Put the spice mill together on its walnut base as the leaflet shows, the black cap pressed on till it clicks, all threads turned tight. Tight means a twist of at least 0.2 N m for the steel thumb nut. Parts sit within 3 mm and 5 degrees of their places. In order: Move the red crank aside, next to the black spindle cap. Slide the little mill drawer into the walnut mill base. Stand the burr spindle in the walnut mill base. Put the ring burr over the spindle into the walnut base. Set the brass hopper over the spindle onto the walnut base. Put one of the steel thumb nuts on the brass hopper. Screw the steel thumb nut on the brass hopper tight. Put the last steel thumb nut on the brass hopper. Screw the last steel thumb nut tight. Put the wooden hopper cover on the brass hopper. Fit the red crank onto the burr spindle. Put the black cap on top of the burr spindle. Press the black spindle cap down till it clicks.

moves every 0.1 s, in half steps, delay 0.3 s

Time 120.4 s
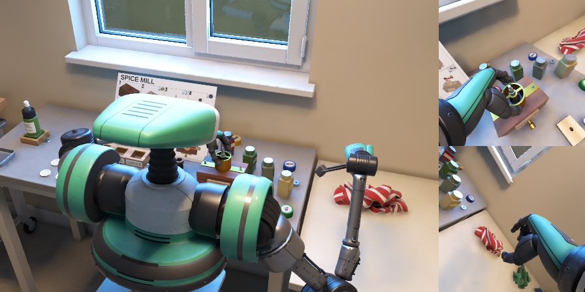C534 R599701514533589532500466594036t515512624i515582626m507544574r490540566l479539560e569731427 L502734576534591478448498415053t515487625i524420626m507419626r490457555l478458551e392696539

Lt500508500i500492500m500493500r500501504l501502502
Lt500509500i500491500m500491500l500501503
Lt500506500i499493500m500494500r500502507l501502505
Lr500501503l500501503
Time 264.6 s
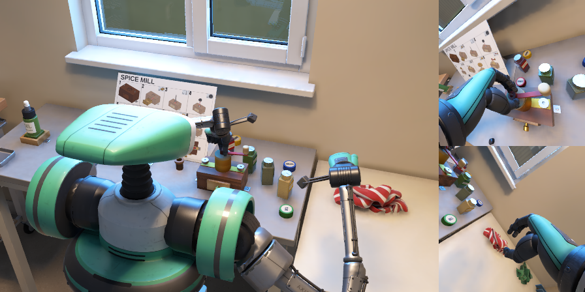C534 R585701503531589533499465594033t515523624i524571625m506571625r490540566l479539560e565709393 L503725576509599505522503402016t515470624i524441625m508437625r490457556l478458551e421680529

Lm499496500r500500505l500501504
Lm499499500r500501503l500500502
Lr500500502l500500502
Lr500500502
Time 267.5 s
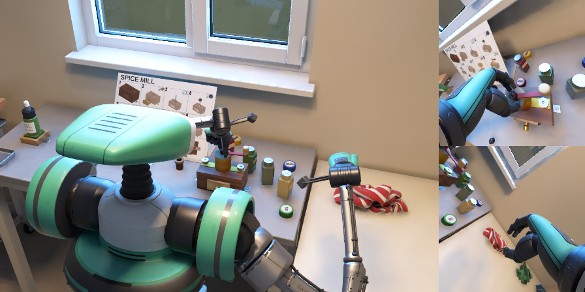C534 R585701503531589533499465594033t515523624i524571625m506571625r490540566l479539560e565709393 L503725576509599505522503402030t515476624i524431625m507431625r490459566l479461560e421680529

Lt500496500i500504500m500505500
Lt500495500i500506500m500505500
Lt500495500i500506500m500502500
Lt499500500i500505500m499500500
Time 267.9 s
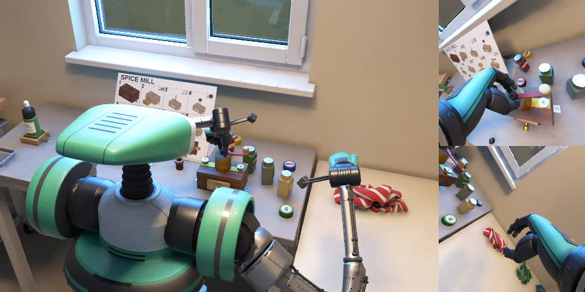C534 R585701503531589533499465594033t515523624i524571625m506571625r490540566l479539560e565709393 L503725576509599505522503402023t515473625i524434626m507436625r490459566l479461560e421680529

Lt500501500i500506500
L500500500i500506500
Li500506500
Lt500497499m501501499
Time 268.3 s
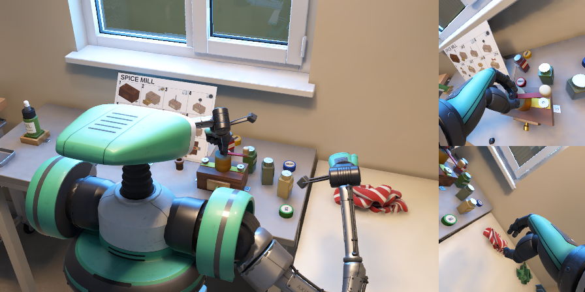C534 R585701503531589533499465594033t515523624i524571625m506571625r490540566l479539560e565709393 L503725576509599505522503402016t515471625i524441626m506438626r490459566l479461560e421680529

Lt500492498i499503498m501503498l500500499
Lt500491498m500504499r500500497l500500497
Lt501491498i499503498m500504499l501500497
Lt501490497i499504498m499505498r500500497
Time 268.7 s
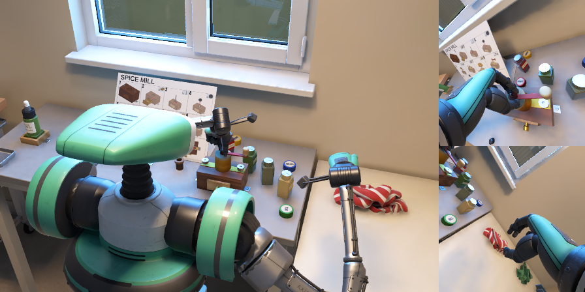C534 R585701503531589533499465594033t515523624i524571625m506571625r490540566l479539560e565709393 L503725576509599505522503402014t515471625i524446626m506438625r490459566l479461560e421681529

Li499505498r500500497l501499498
Lm500506498l501499498
Lr500500497l500500498
Lr500500497l500500498
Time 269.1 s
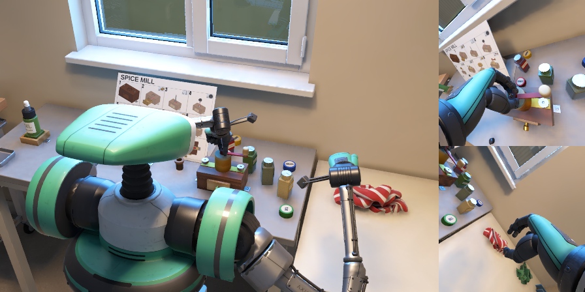C534 R585701503531589533499465594033t515523624i524571625m506571625r490540566l479539560e565709393 L503725576509599505522503402012t515469624i524445625m506439625r490459563l479461557e421681529

hold
L500498500500508500500r500499497l500499498
L500498500500516500500
L498498499500520500500
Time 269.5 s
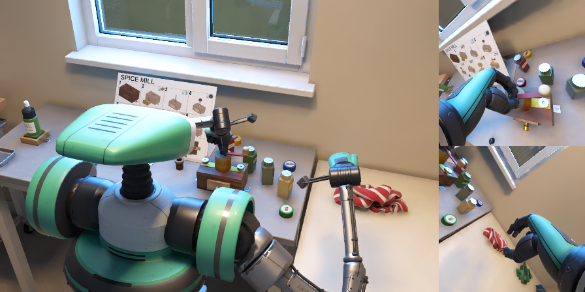C534 R585701503531589533499465594033t515523624i524571625m506571625r490540566l479539560e565709393 L503725576509599505522503402011t515469624i524446625m507439625r490459559l479460554e421681529

L498500499500522500500t501490498i499504499r500499499l500499499
L501500498500522500500
L501500498500520500500
L501498498500512500500m499506497r499499499l500500499
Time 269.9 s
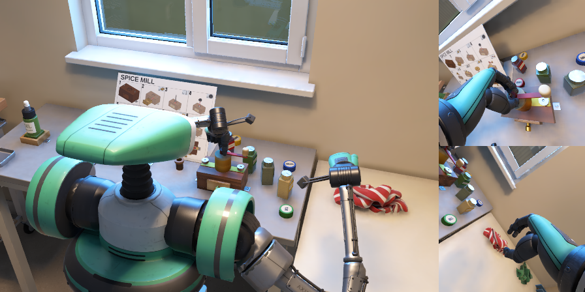C534 R585701503531589533499465594033t515523624i524571625m506571625r490540566l479539560e565709393 L503725576510599504511503401011t515469624i524446625m507439625r490459557l478459552e418681530

hold
hold
Lt501493498i499503499m500504498
Lt500498500i500501500m500501500
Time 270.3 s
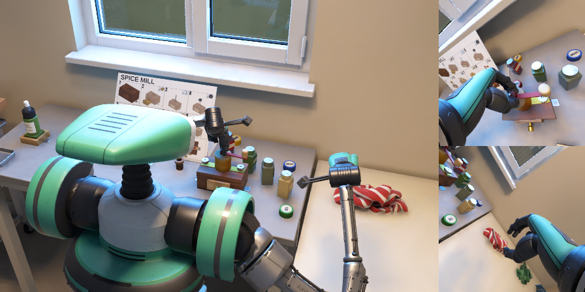C534 R585701503531589533499465594033t515523624i524571625m506571625r490540566l479539560e565709393 L504725576510599503500503400011t515469624i524446625m506439625r490457556l478458551e415681530

Lt500501500i500499500m500499500
Lt500501500i500499500m500499500
Lt500502500i500498500m500498500
Lt500502500i500497500m500498500
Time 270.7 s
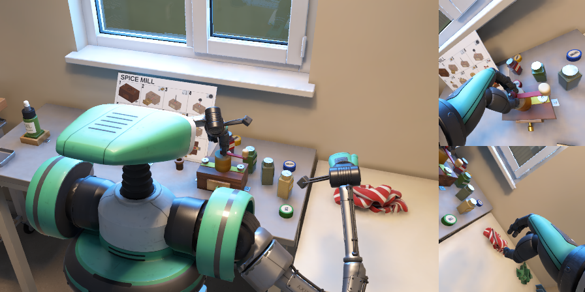C534 R585701503531589533499465594033t515523624i524571625m506571625r490540566l479539560e565709393 L504725576510599503500503400013t516469625i524445626m506438625r490457556l478458551e415681530

L500492500t500505500i500493500m500495500r500501502l500500501e500488500
L500484500t500508500i500486500m500491500l500501503
L500476500t500505500m500494500r500502506l501503504
L499476497i499492500r500501504l501502505
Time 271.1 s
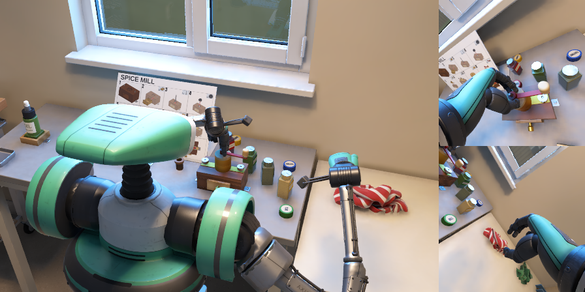C534 R585701503531589533499465594033t515523624i524571625m506571625r490540566l479539560e565709393 L504725576510599503500503400017t515472625i524442625m506436625r490457556l478458551e415681530

L500480500l501500502
Lr500500502l501500502
L500498500
Lr500500502l500500502
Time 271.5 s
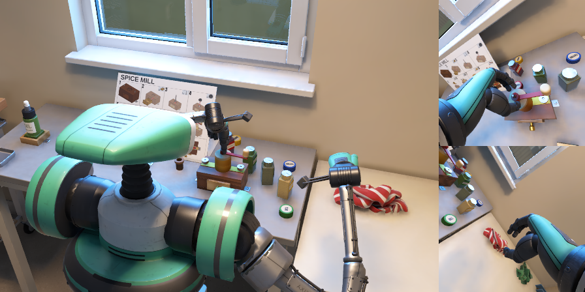C534 R585701503531589533499465594033t515523624i524571625m506571625r490540566l479539560e565709392 L504721576510599503500503400033t515477625i524429626m506429625r490459561l478461555e415678530

Lr500500502l500500502
Lr500500502
Lr500500502l500500502
L500494500l501500501
L500482500r500501501
L500472500
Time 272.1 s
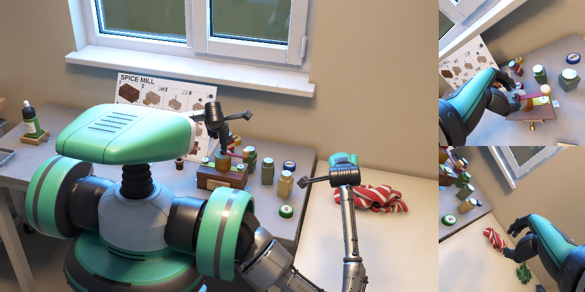C534 R585701503531589533499465594033t515523624i524571625m506571625r490540566l479539560e565709392 L504720576510599503500503400034t515478625i524429626m506429625r490459564l478461558e415678530

L498468499
L498474499
L500484500
hold
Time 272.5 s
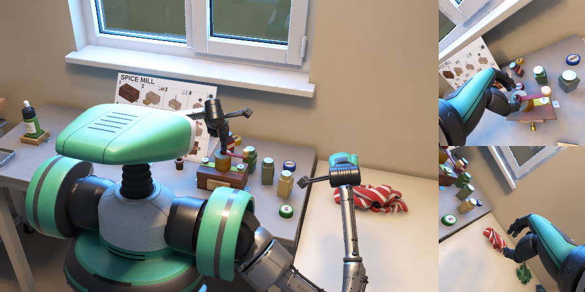C534 R585701503531589533499465594033t515523624i524571625m506571625r490540566l479539560e565709392 L504718576510599503500503400034t515478625i524429626m506429625r490460566l479461559e415677530

hold
hold
hold
L487494491506508501500
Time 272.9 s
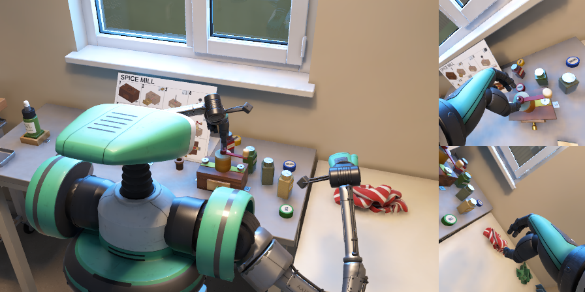C534 R585701503531589533499465594033t515523624i524571625m506571625r490540566l479539560e565709392 L504713576510599503500503400034t515478625i524429626m506429625r490460566l479461559e416676530

L471490483515518501500
L446500470524532501500
L426520460527544500500e371512501
L410540452523554498500e343520487
L400552449519560498500e337522468
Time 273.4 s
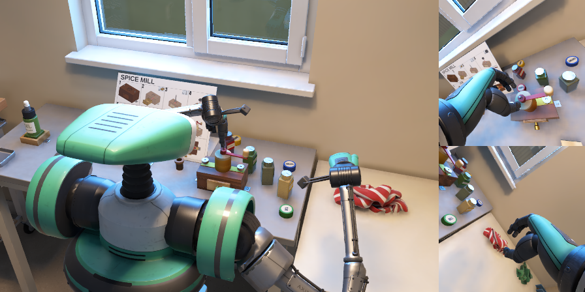C534 R585701503531589533499465594033t515523624i524571625m506571625r490540566l479539560e565709392 L501712574510599507495508400034t515478625i524429626m506429625r490460566l479461559e411675531

L400562446508564502500
L400570446499564506500
L404578451491564513500
L408586455485560520500
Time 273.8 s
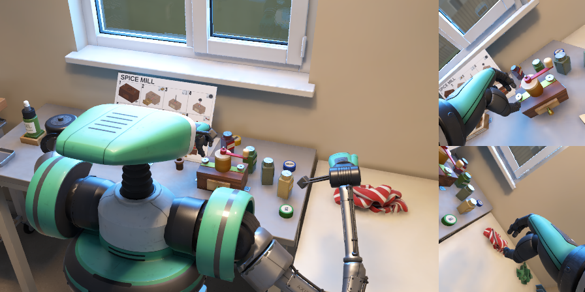C534 R585701503531589533499465594033t515523624i524571625m506571625r490540566l479539560e565709393 L485719566515597521462525411034t515478625i524429626m506429625r490460566l479461559e382679529

L422592464483554525500
L436592472485546526500
L455584482489532521500e496502495
L474568489493518514500
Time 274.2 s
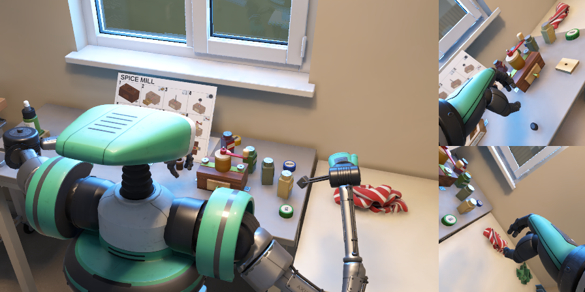C534 R585701503531589533499465594033t515523624i524571625m506571625r490540566l479539560e565710393 L466734555514598511426518435034t515478625i524429626m506429625r490460566l479461559e358681516

L489542495
L496522498
hold
hold
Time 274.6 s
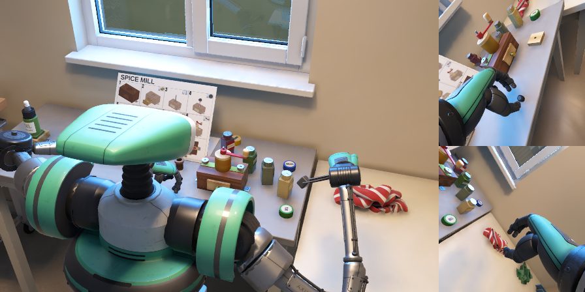C534 R585701503531589533499465594033t515523624i524571625m506571625r490540566l479539560e565709393 L456749550502600501412502453034t515478625i524429626m506429625r490460566l479461559e355682514

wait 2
L500500500
L500504500
L501508503
L503510504
L502510505
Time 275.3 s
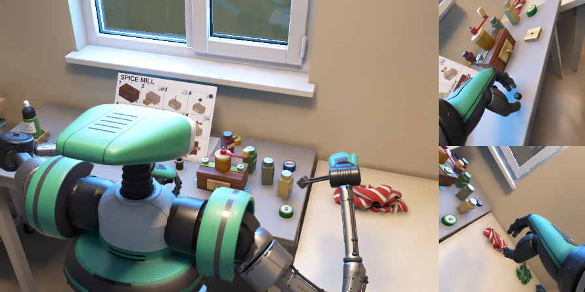C534 R585701503531589533499465594033t515523624i524571625m506571625r490540566l479539560e565709393 L455754550500600501411500455034t515478625i524429626m506429625r490460566l479461559e356683514

L502510505
L502510505
L501512503
L500512500
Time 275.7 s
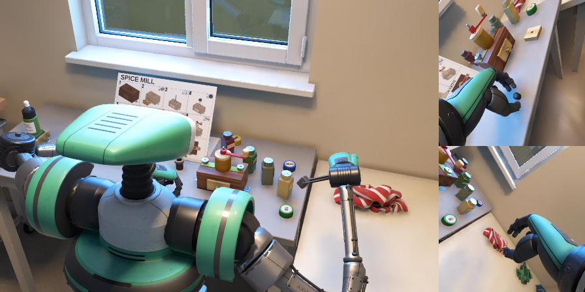C534 R585701503531589533499465594033t515523624i524571625m506571625r490540566l479539560e565709393 L455756551500600500411500455034t515478625i524429626m506429625r490460566l479461559e356683515

L500512500
L500510500
L500508500
L500506500
